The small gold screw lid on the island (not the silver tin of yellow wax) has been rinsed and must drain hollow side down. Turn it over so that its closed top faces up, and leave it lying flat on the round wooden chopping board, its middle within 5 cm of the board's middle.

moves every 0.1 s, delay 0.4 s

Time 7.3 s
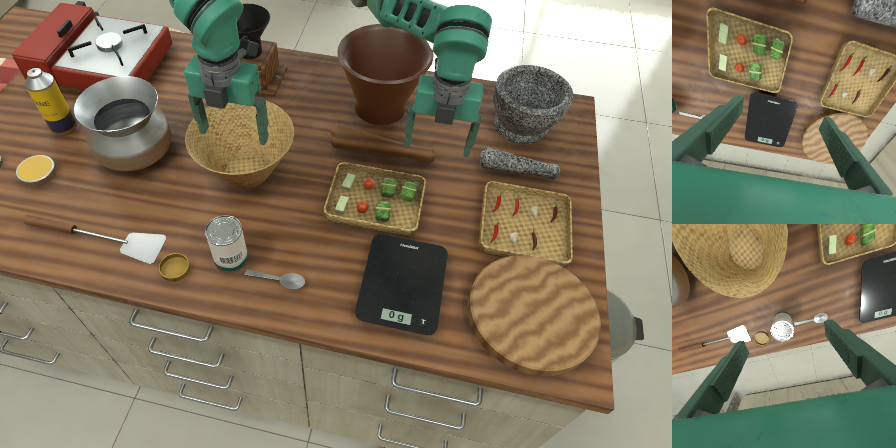C553 R461678429500600500597500478104e423642514 L557693437500600500597500478104e523655524

B504531500
B503523500
B502515500
hold
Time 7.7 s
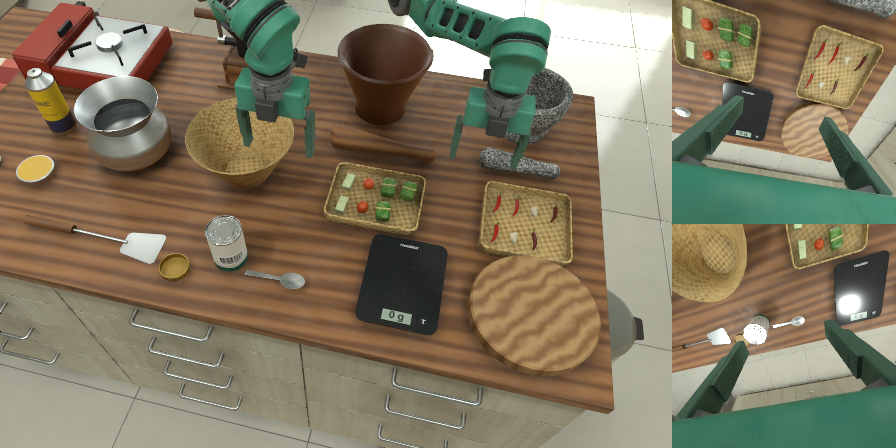C553 R481678422500600500597500478104e444642506 L577693429500600500597500478104e544655516

hold
hold
R487502498500495500500e496505500 L500500492495504500500e500499500 B500501500
R475505495500489500500 L502499485490509499500
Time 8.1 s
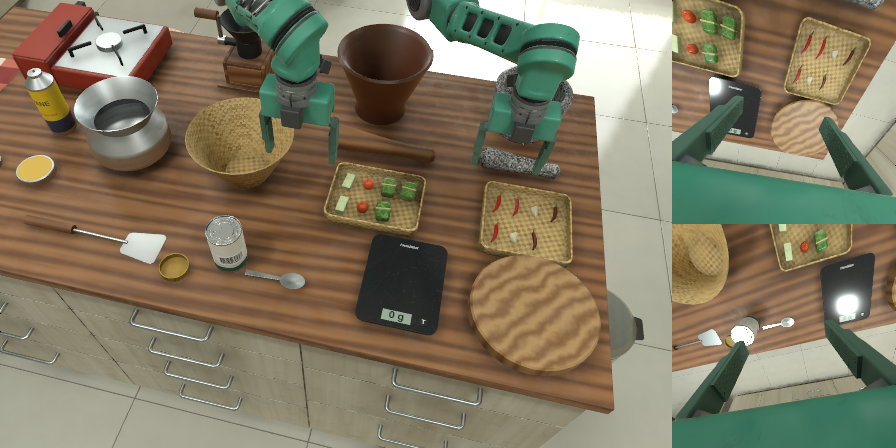C553 R489678419500600500597500478104e454642502 L585693426500600500597500478104e554655512

R461508492500483500500 L502499481487512497500
R456509492500481500479 L502500481486512495500
R453512491500480500500 L502499480486512493500
R454514491500479500500 L503499480486512492500
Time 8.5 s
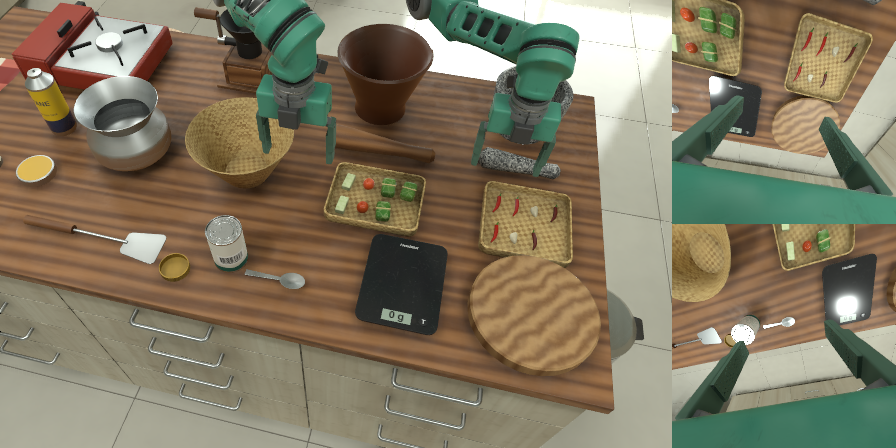C553 R486678418500600500598500481104e454642503 L585693425500600496597499475104e554655513

R454515491500479500500 L503498481487512491500
R454516491500479501500 L503499482487512490500
R454518492500480501500 L502498482487511490500
R456520492500480500500 L502498483488511489500
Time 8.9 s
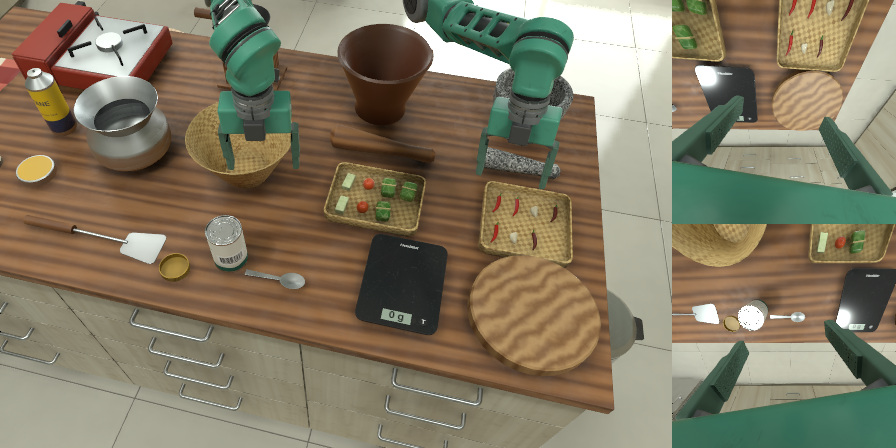C553 R470682415500600500600500506104e449644504 L586692417505598478591487461104e553659516

R456523492500480500500 L502497482488511488500
R458525491499479500500e490501497 L502497482488510488500
R460528492499479500500 L501497482488510487500
R462529493499479500500 L501497483489509486500
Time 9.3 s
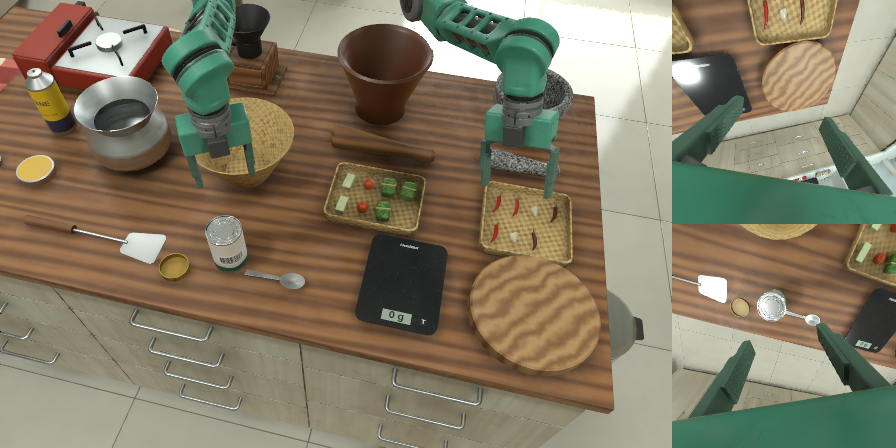C553 R452688412500600500594500533083e445645503 L587692410512591461581468451104e552661521

R464533493500480501500 L500497483489509486500
R467535494500480501500 L500497483490509486500
R471539494500480500500 L499496482490509486500
R474541495499479500500 L498496482490509485500
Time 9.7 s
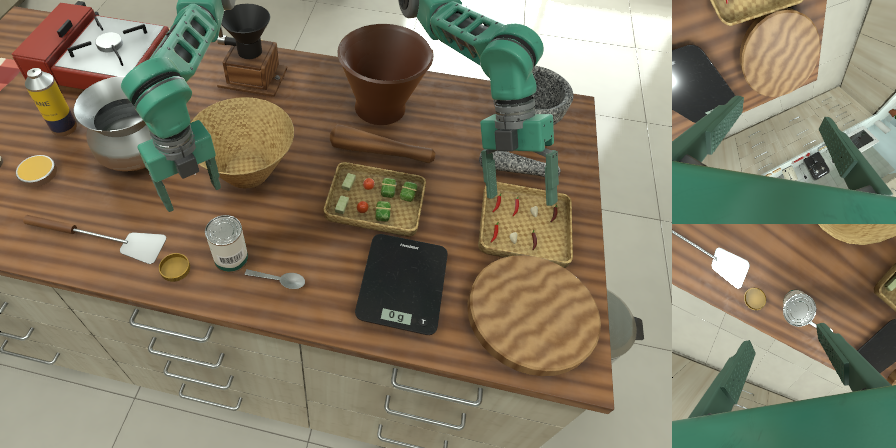C553 R436698408501600500581499558083e441645502 L588691404521581446567448447104e551663526

R478543496499479500500 L498496483489509485500
R482545497499480500500 L497496484489508486500
R487547498500484500500 L496495485490508487500
R491546498500489501500e496507492 L495495485490508487500
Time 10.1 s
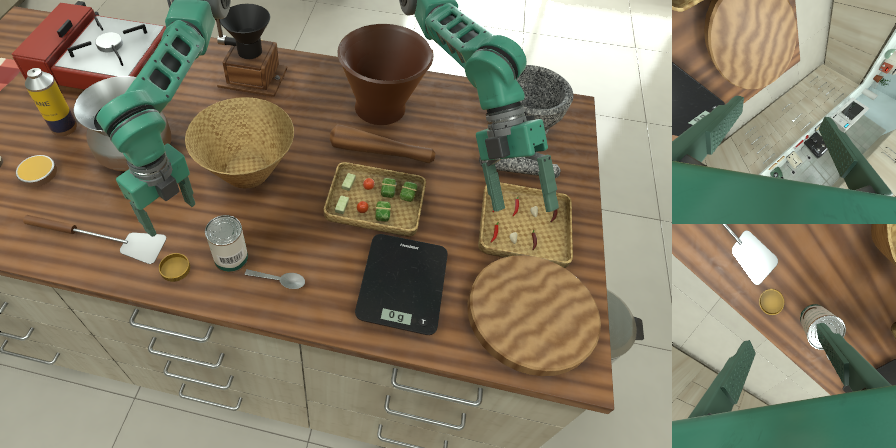C553 R424712406500600501563499578083e438648500 L588689397528569433549430448104e552664530

R494539498 L495496487491507488500
R497532500499498500500 L496497489492506489500
R499518500 L497497493495504493500
hold
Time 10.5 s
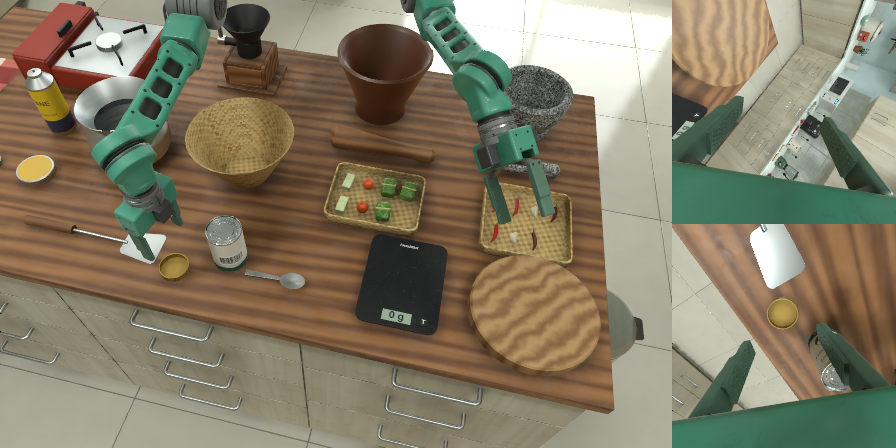C553 R417730405501600501542499591083e435652497 L586688391531553421529416454104e553665533

hold
hold
R500500500 L500500500500500500500
R501506500
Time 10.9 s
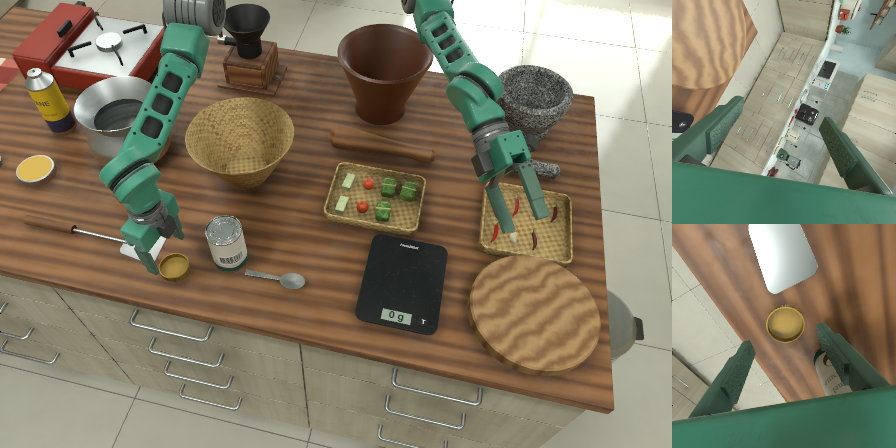C553 R416740405500600500539500592083e434654494 L585687387531542415515409461104e553667534

R502517501
R502526502
R502528501
R501525500500500501500
R501520500
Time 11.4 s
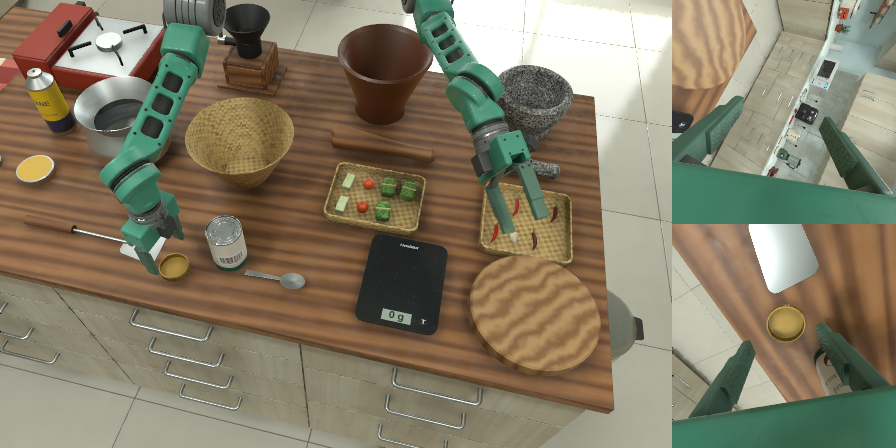C553 R416741404500600500539500592083e434654494 L585686387531542415515409461104e553667535

R501514500500500500477
R500508500
hold
hold
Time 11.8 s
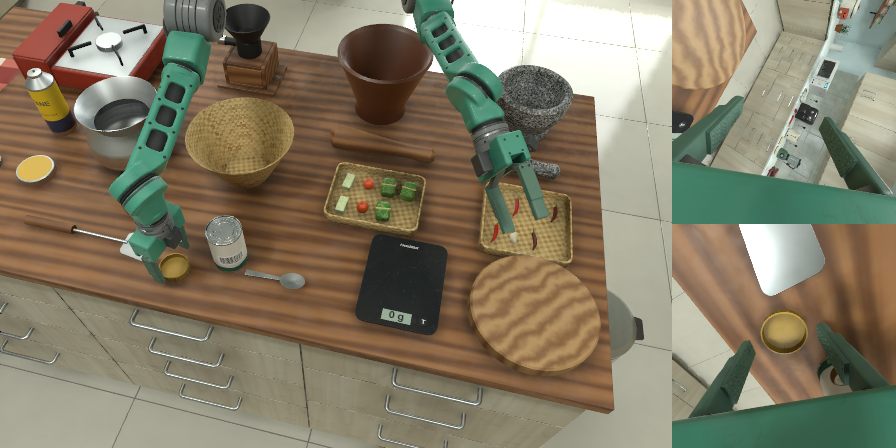C553 R417751405500600500539500592083e434656492 L585686387531542415515409461104e553667535

hold
hold
hold
hold
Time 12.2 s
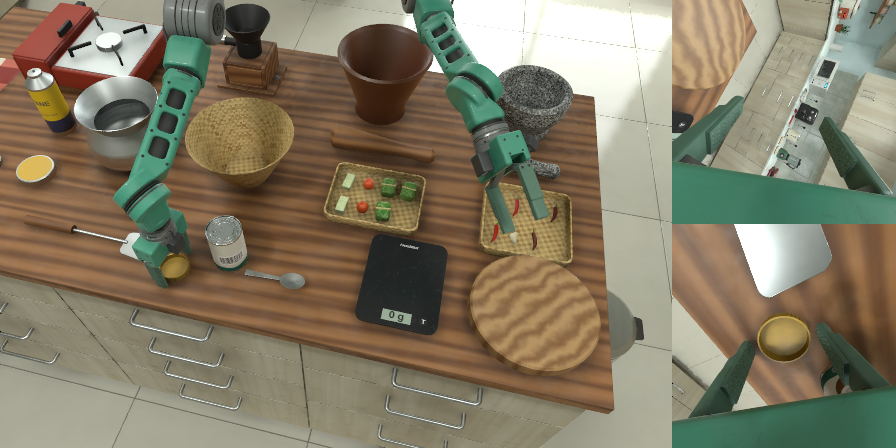C553 R417754405500600500539500592082e434657491 L585686387531542415515409461104e553667535

hold
R500500500500500500496
hold
hold
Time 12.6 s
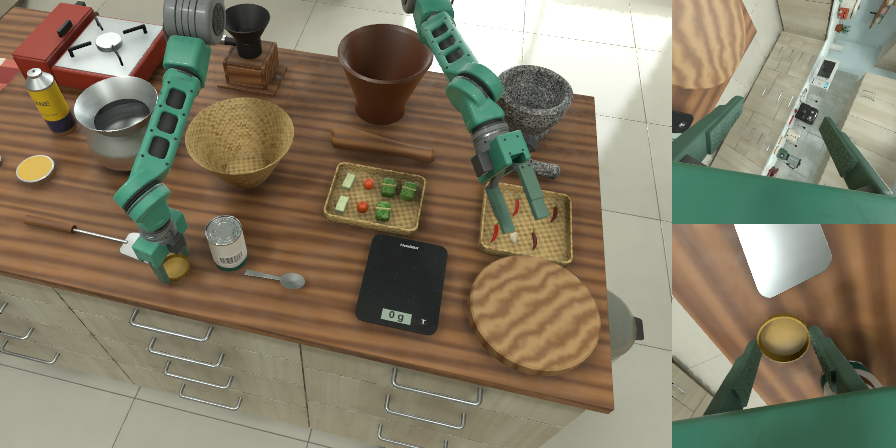C553 R417754405500600500539500592063e434657491 L585686387531542415515409461104e553667535

R500486498495498502500 L499499495496503494500
R499472496490496503500 L496497490492505488500
R500462494485495505500 L493496488489507485500
R500462494484495507500 L490494488487508484500
R500463491483494508500e509501537 L489494488487509484500
R500468492484494509500 L487495489488510484500
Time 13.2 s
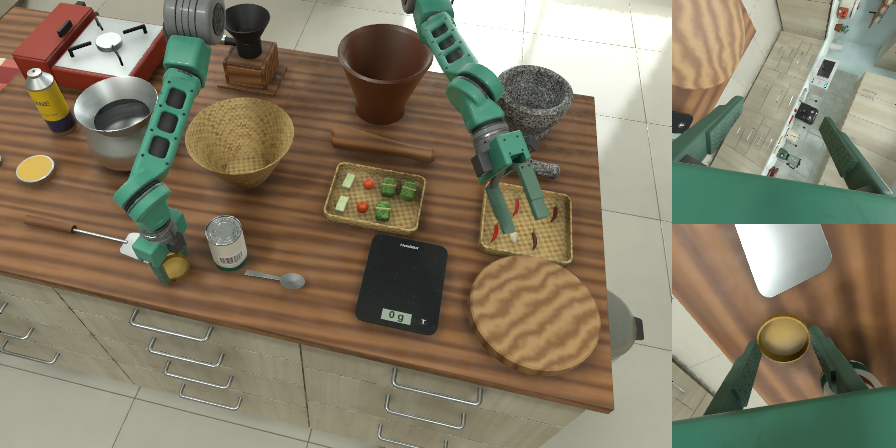C553 R417753404499600499539502592063e434658493 L585686386531540414513408462104e553667535

R501472491484494509500 L485495490489511485500
R502472491484495509500 L485496491490511484500
R502472491484494509500 L484496492491512485500
R503472491484494509500 L482496492492513485500
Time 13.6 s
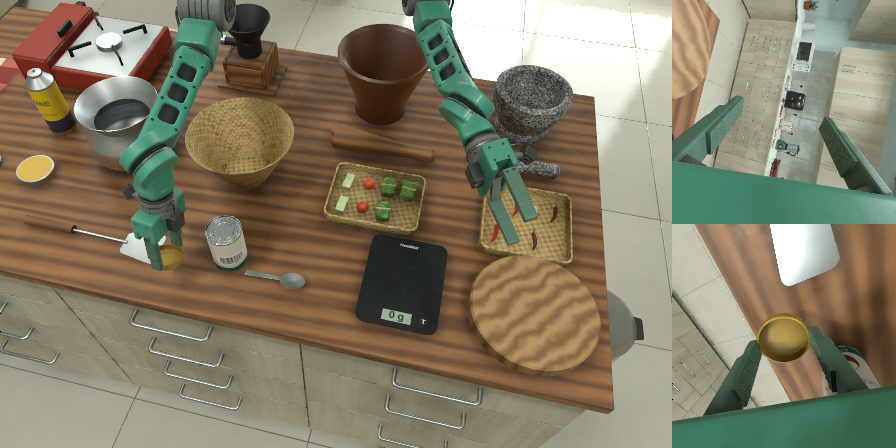C553 R417739402492597478531524592063e438659508 L582684382528520406489403477104e554669535

R504471490483494509500 L482496493493513485500
R506471490483495509500 L481498495493514485500
R508470489482494509500 L480498496494514485500
R509470488481493509500 L480499497494515485500
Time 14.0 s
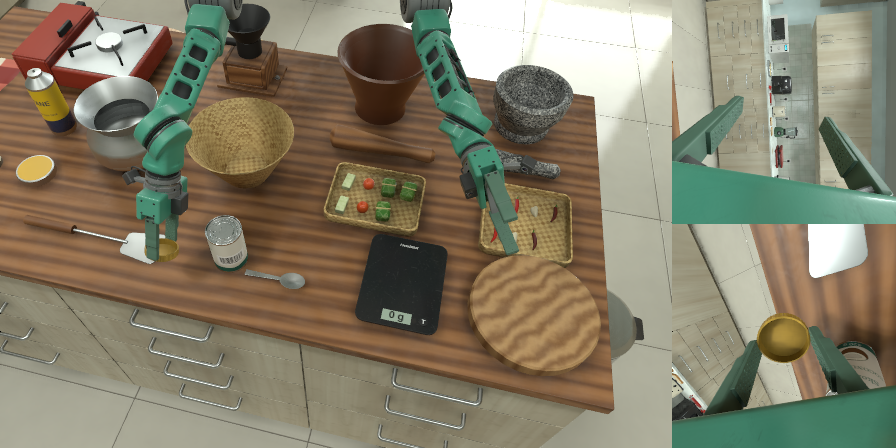C553 R418728399483589457520546587063e440660519 L576683378516502401467406493104e553672534

R511471489481493509500 L480498497495514485500
R513471489481493509500 L480500498495515485500
R516472489481493508500 L480500500496514485500
R517472489480492508500 L480500500496515485500
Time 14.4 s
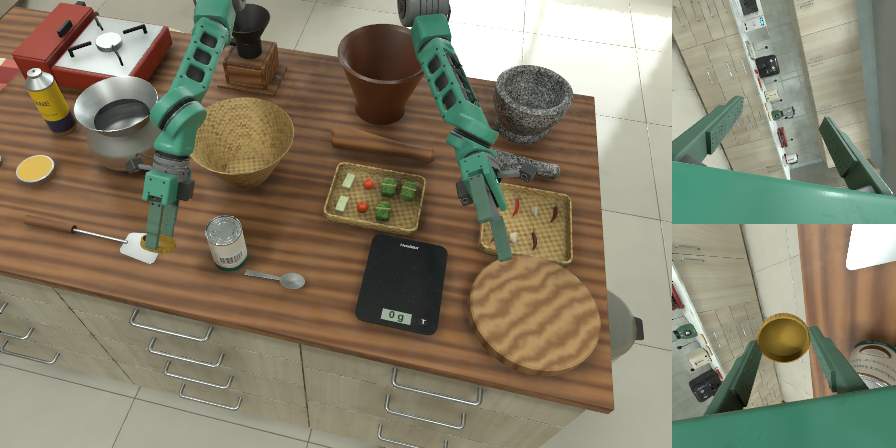C553 R420716395477574437507566575063e442662529 L569682376497492400449414508104e552672530

R519473489480492507500 L479500501496515484500
R521475490480491507500 L480500502496515484500
R523476490480490506500 L480500502496515485500
R525478492481489506500 L481501503496515485500
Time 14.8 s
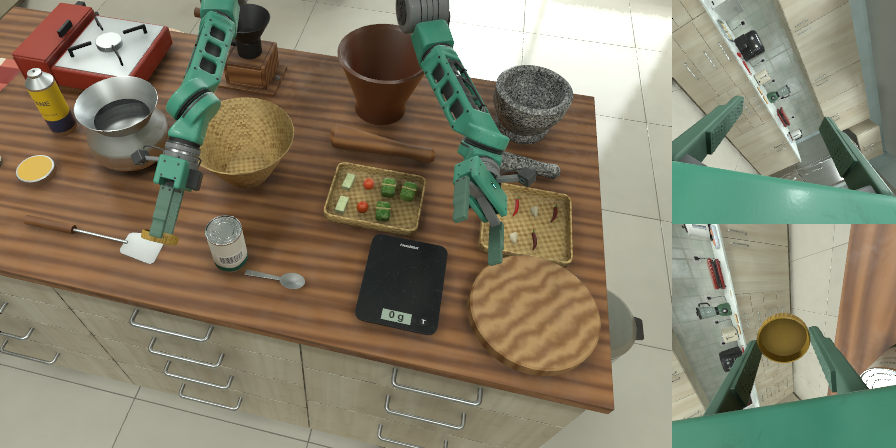C553 R425705391477554419492582557063e442663536 L561681375477488404436427525104e551673526

R528479493482488505500 L481501503496515486500
R530480493483486505500 L481501504495515486500
R532483494484485505500 L482501505494515486500
R532485496485484505500 L482502506494515486500
